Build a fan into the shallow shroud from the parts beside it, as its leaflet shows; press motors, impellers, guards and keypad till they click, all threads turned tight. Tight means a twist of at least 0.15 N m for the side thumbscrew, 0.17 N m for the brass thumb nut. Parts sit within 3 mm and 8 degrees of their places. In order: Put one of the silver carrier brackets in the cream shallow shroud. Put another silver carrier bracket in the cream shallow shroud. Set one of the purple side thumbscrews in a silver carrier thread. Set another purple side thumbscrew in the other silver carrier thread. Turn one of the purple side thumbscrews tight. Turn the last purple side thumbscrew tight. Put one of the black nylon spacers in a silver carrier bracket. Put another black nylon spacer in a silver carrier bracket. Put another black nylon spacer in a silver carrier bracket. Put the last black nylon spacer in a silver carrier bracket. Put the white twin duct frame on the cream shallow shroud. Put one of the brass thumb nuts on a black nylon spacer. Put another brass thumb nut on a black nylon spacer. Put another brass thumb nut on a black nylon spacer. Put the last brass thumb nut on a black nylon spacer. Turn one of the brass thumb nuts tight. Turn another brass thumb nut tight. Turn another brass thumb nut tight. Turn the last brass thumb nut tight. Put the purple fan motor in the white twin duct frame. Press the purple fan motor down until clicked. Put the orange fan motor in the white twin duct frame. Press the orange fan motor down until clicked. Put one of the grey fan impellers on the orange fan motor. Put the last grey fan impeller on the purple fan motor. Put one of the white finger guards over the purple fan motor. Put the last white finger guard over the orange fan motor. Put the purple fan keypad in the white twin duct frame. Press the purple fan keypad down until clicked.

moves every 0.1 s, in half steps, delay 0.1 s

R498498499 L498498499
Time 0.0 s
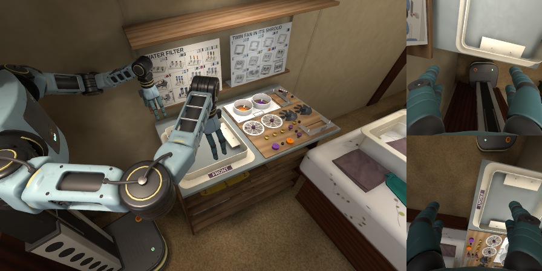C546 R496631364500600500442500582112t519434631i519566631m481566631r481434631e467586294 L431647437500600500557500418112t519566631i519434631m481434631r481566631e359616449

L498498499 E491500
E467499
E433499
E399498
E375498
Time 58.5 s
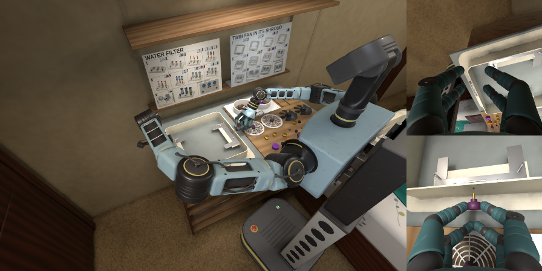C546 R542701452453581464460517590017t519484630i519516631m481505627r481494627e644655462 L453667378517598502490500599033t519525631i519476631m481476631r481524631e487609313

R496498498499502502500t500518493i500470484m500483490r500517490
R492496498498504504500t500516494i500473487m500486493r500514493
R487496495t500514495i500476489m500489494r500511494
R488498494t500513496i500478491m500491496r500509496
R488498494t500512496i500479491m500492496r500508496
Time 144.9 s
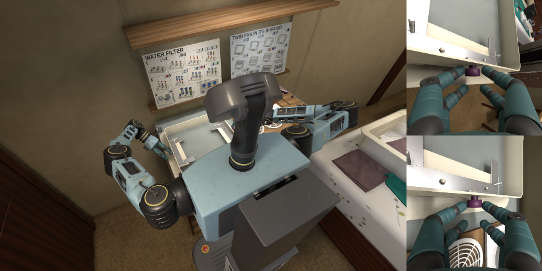C546 R537700451443572539469437571023t519481631i519520632m481517631r481482631e628631391 L440701408570565472530437429025t519518631i519477631m481483631r481517631e415638352

R497492497454500480500t500513495i500478491m500482492r500518492 L503496497548500521500t500490495i500522492m500518492r500482492
R496490499432500471500r500514494 L506492495568500529500t500489495i500522491m500517492r500483492
R496490501413500465500t500514495i500479491r500509496e423506594 L506490494587500537500t500488495i500523491m500512494r500488494e423440382
R495492503400500459500e391506611 L508490494600500541500t500489497m500510496r500490496e435448371
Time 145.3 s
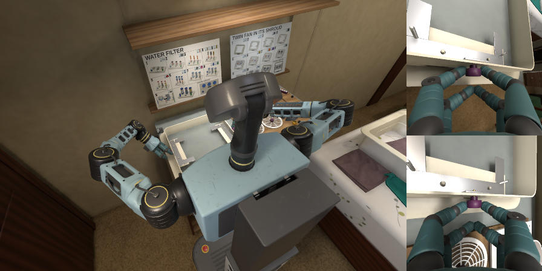C546 R537700451451584522464458583019t519483630i519518631m481505626r481493626e625632397 L441701408562577488536458417019t519516629i519481631m481494627r481506627e406631343

R497494503396498457500e367508612 L504490495604500543500
R498498506400498459500 L497492497603502540500
R499500504411500462500 L492494498590502534500e474508402
R499502504428500469500 L490496499575502527500t500490497i500518493m500506497r500494497e483524426
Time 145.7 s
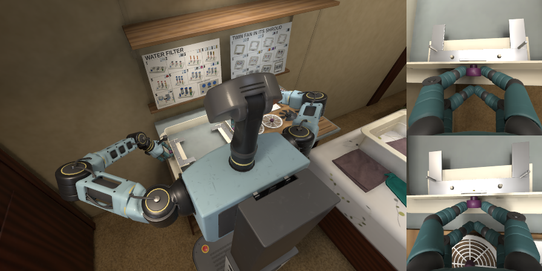C546 R537700450473591468461519590019t519483630i519517631m481505626r481493627e605633414 L440701409540584535539519410019t519516630i519482631m481494627r481506627e397624322

R499502502449500476500 L495500496555502519500t500491497i500516494m500505498r500495498
R502502499469500486500 L502500494534502512500t500492497i500513495m500503498r500497498
L506500494517500505500t500493497i500511496m500502499r500498499
R505500497495500496500 L506500495508500502500t500494498i500510497m500501500r500499500
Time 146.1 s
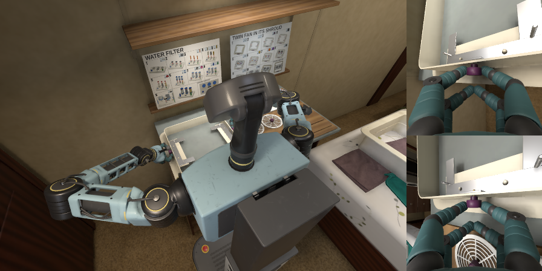C546 R537700451486577438467555576019t519483630i519518631m481505626r481493627e585638422 L439701410530571563533555423019t519517631i519482631m481494628r481506628e395628312

Lt500492497i500511496m500502499r500498499
L503500499t499489496i500516494m500506497r500494497
hold
hold
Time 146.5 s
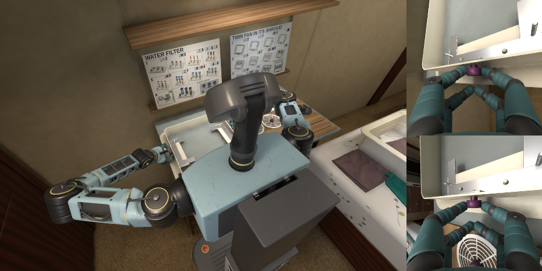C546 R537700450487576436467558575019t519483630i519517631m481505626r481493627e583638422 L440701410529570566532557425019t519517630i519482631m481494628r481506628e395629311

R499498497506500502500t500510497i500484494m500494498r500506498 L499498496496500499500t500492497i500513495m500505498r500495498
R495498494511500505500t500503499i500495498m500498499r500502499 L497496495489498496500t500497499i500504498m500502499r500498499
R494494492530500511500t500499500i500501500m500501500r500499500 L499492496472498489500t500501500i500499500m500499500r500501500
R497492491550500520500t500497500i500503500m500503500r500497500 L505488497450498480500t500503500i500497500m500497500r500503500e506482542
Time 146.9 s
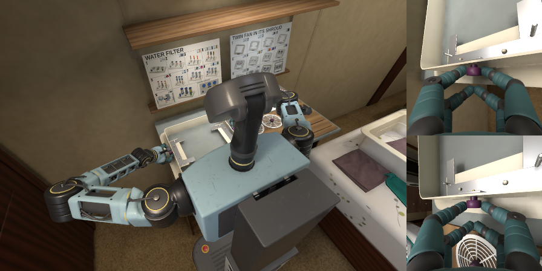C546 R537700450486578439466554577020t519482630i519518631m481506627r481493627e585638422 L440701409530572563534554423021t518518630i519481631m481493628r481507628e395628311

R497490489580500533500t500496500i500504500m500504500r500496500 L507490498420500467500t500505500i500495500m500495500r500505500e515494574
R500490487604500544500 L511492499396500456500t500505500m500489502r500511502e529510611
R502492488620500552500t500500499 L509496499381500445500i500498500m500488503r500512503e550520645
R504494489621500554500t500500501m500508502r500493502 L504496499377500443500t500500501m500490503r500510503
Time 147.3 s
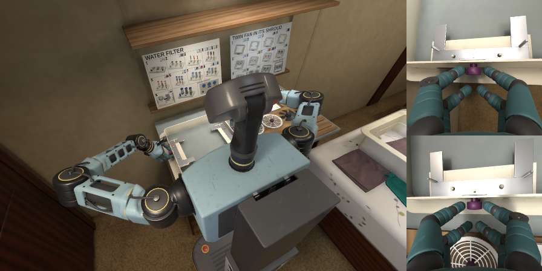C546 R536700450470593480460507592028t519478631i519522631m481509627r481489627e606633414 L440701408544586526541507409031t518523631i519477631m481486629r481514629e397626321

R503498490606498549500m500510503r500491503 L500498500394500451500m500493502r500506502
R502502492586498539500t500503501i500496500m500505504r500496504 L498502499416500461500t500495500i500505500m500503501r500497501
R502502494556498528500t500505500 L499504498445500475500t500494500
R501502496533498516500t500505499i500496500 L499506496467500486500t500494500i500502500
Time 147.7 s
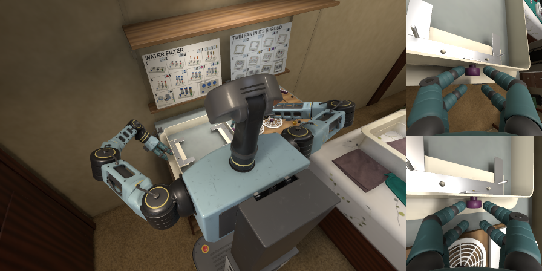C546 R536700451446578533467445576025t519480631i519521631m481517630r481483630e626632395 L440700408567571478533445424027t518521631i519478631m481481631r481519631e408634346

R501500496512498508500t500501499i500499500m500501500r500501500 L499502496487500496500t500498499i500504499m500502499r500497499
R501498496498500499500t500505498i500492497m500493497r500508497 L499502496501500503500t500495497i500511496m500508496r500492496
R499496497481500492500t500510496i500483494m500485494r500515493 L501500496518500510500t500490496i500519493m500515493r500484493
R497494497463500484500t500514495i500479491m500481492r500519491 L501496496536500518500t500489495i500521491m500517492r500483492
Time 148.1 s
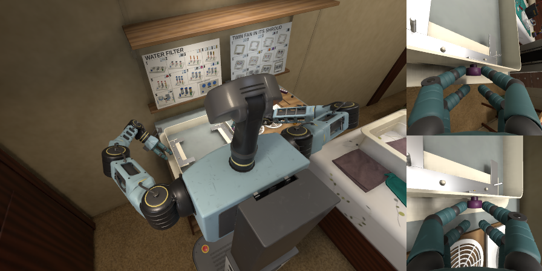C546 R536700451443573538469438572021t519482631i519519631m481514630r481487630e628632391 L440701408570566473531438428021t518517630i519480631m481487629r481512629e414638351

R496492499441500475500i500480492r500513494e461498559 L503494497559500526500t500487496i500521492m500513495
R496490499422500468500t500514495i500480492r500509496 L506492495578500532500i500521492
R495490503407500461500m500491496 L507490496593500539500r500491497
R495494503398498458500 L506490494602500542500i500522491e443462372
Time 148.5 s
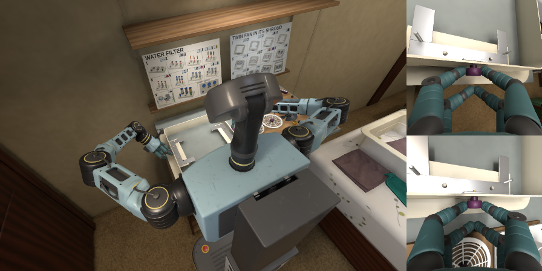C546 R537700450455589510463471588019t519483630i519518630m481506627r481494627e623632399 L440701408557582498539471412019t518516630i519481631m481494627r481506626e404631340

R496496505398498458500 L501492496602502542500e457476380
R498500506404500460500 L494494498599502539500e470486393
R499502504419500465500 L490498499582502532500t500489496i500521492m500507496r500493496
R501504502437500472500t500510497i500484494m500493497r500507497 L492500498566502524500t500492497i500515495m500505498r500495497
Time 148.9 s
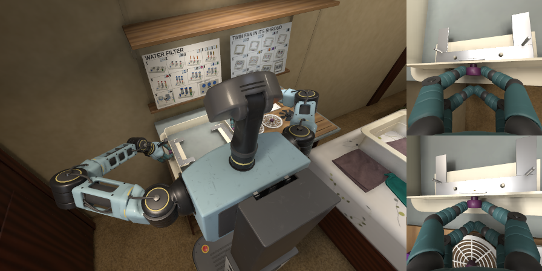C546 R537700450477587457462533587019t519483630i519518631m481506627r481494627e602633416 L439701409535581547538533414019t519517631i519481631m481494627r481506627e396625319

R502502501460500481500t500503499i500494498m500498499r500502499 L499502496541502515500t500497499i500504499m500502499r500498499
R502502499478500489500t500499500i500501500m500501500r500499500 L508502494523502507500t500500499i500498500m500499500r500501500
R502500499495500496500t500497500i500503500m500503500r500497500 L508500494508500502500t500502500i500496500m500497500r500503500
R501498496508500502500t500496500i500505500m500505500r500495500 L506498495494500498500t500505500i500495499m500495500r500505500
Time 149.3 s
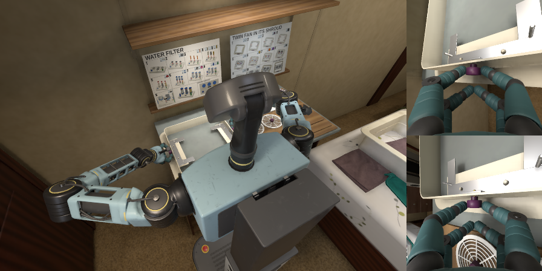C546 R537700450486576437467556576022t519481631i519520631m481507628r481493627e584638422 L439701409530570565533556424022t519518630i519479631m481492628r481507628e395628311

R499496496528500511500m500504500r500496500 L505496497472498489500t500506500i500495500m500489502r500511502
R498492493550500520500i500501500m500508501r500493501 L506492500450498480500t500503500i500498500m500489503r500512503e507482546
R499490489580500531500m500509502r500491502 L508494500418498466500i500501501m500490503r500510503
R500490487604500543500m500509503r500491503 L511496499395500455500i500502500r500507502
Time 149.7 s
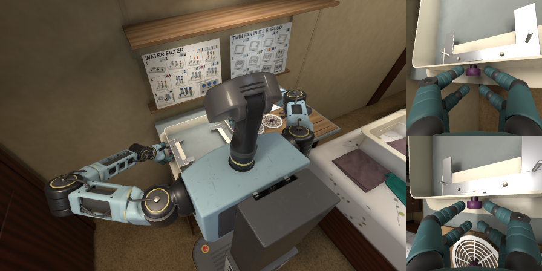C546 R536700450481585452463540584029t519478631i519523631m481514628r481487628e592636420 L440700409533578552537540416032t519523631i519475631m481483630r481517630e395625314

R502492486620500552500t500499500m500507502r500492502 L509496499380502446500m500496501
R504496489623500555500r500495502 L504494499379502444500
R505498491608498550500m500503501r500497501 L502498501394500451500
R504500493586498541500t499504500i500496500m500497501r500503501 L500502500414500461500t500496501i500501500m500505500r500495500
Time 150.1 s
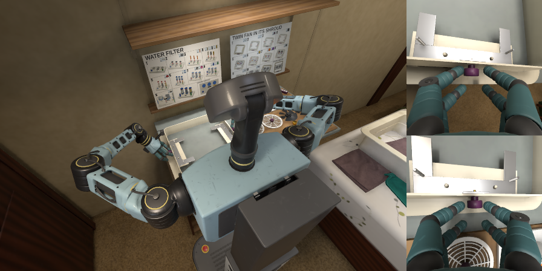C546 R537700451456589513463469587029t519477631i519523631m481521630r481479630e619632403 L440701408558581496538468413031t519522631i519476631m481478631r481522631e401629334

R502502494556496528500 L499504498443500474500m500505500r500495500
R501502496533498516500t500504500i500496500m500496500r500504500 L499506496467500486500t500496500r500495500
R499500496513498506500t500504500i500496500m500496500r500504500 L502504494489500496500i500505499m500503499r500497499
R499498496498500499500t500504499i500493498m500493498r500507498 L502502494501500503500t500494497i500513496m500510496r500490496
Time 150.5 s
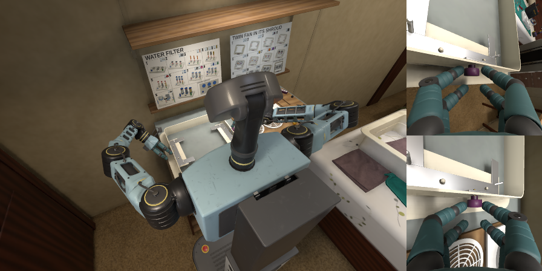C546 R537700451442572539469437571022t519481631i519520631m481518631r481482631e628631392 L440701408571565472530437429026t519518631i519476631m481483631r481517631e415638352

R497496495481500492500t500508497i500485495m500486495r500514495 L501498496520500510500t500489496i500520493m500517493r500483493
R497492495463500484500t500512495i500479491m500482491r500518491 L503496497536500518500t500489496i500522492m500517493r500483493e450458451
R497490497443500476500m500486493r500514493 L505492497559500526500i500519494m500510496r500490496
R496490499422500468500t500514495i500479491m500490495r500510495e437504581 L506490495577500534500t500495499i500511497m500500501r500500501
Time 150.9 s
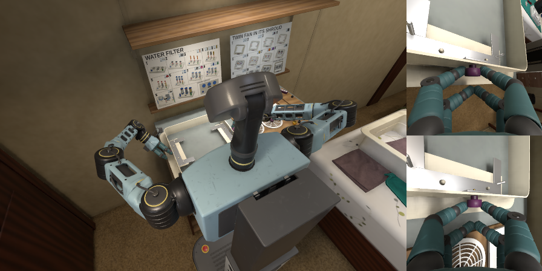C546 R537700451447579530466448578019t518483630i519518631m481506627r481494626e627631393 L441701408566573481534448422019t519515629i519480630m481494626r481506627e411635348

R495492503407500461500r500509496 L508490494593500539500t500494499i500514496m500502500r500498500
R494492505398500458500 L508490494602500542500t500492497i500517494m500504498r500496498
R494496505398498458500 L501492496603502540500m500506497r500494497
R497498503402500459500 L492492500599502539500t500494498i500514495m500502499r500498499
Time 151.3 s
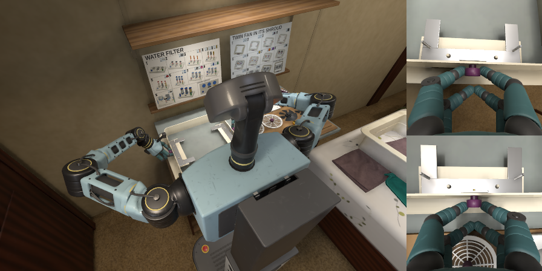C546 R537700451467593483461503592018t518483630i519518630m481506627r481494627e614632408 L440701408545586523541503409019t518515630i519480631m481493627r481506627e399626329

R499502504418500466500 L490494499583502530500t500493498i500515495m500503499r500497499
R501502502437500472500 L492498498564502522500t500491497i500517494m500506498r500494498
R502502501460500481500 L502502492541502515500t500490496r500494497
R504500499478500489500 L509504492524502510500t500491497i500514495m500504498r500496498
